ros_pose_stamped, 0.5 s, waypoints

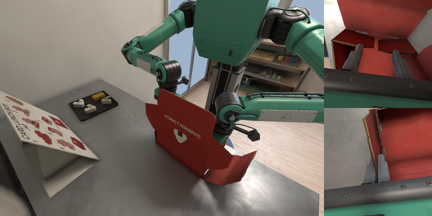R 544 12 122, 1 -1 -100, 1 100 -1, 2. L 547 252 86, 0 1 -100, 100 -2 0, 56. Base. Camera 940 351 570, -58 -54 -62, -68 73 0
right_pose: {position: {x: 0.5437, y: 0.0119, z: 0.1219}, orientation: {x: 0.004, y: 1.000, z: -0.004, w: 0.003}}
right_gripper: {position: 0.0023}
left_pose: {position: {x: 0.5472, y: 0.2521, z: 0.0857}, orientation: {x: -0.712, y: -0.702, z: -0.003, w: 0.001}}
left_gripper: {position: 0.0560}
base: {forward: 0.0000, left: 0.0000, turn_left: 0.000}

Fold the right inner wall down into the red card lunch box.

right_pose: {position: {x: 0.5443, y: 0.0048, z: 0.1279}, orientation: {x: 0.004, y: 1.000, z: 0.001, w: 0.002}}
right_gripper: {position: 0.0333}
left_pose: {position: {x: 0.5465, y: 0.2537, z: 0.0788}, orientation: {x: -0.711, y: -0.703, z: -0.001, w: 0.004}}
left_gripper: {position: 0.0570}
base: {forward: 0.0000, left: 0.0001, turn_left: 0.001}
